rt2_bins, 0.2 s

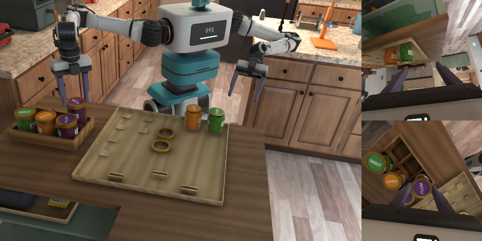R 150 -625 1036, 0 0 -100, 3 100 0, 71. L 438 -36 1047, 48 -74 -47, 84 55 0, 95. Base. Camera 1176 -938 1636, -66 52 -54, 58 81 8

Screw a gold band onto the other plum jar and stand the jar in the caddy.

0 128 128 115 128 128 128 130 128 128 128 128 128 128 66 128 128 128
